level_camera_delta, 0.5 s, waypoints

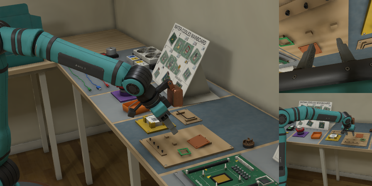R 54 712 1507, 46 88 13, -29 1 96, 51. Camera 763, -3 35 93, 100 8 0

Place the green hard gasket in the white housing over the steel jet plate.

R534508394506507478500
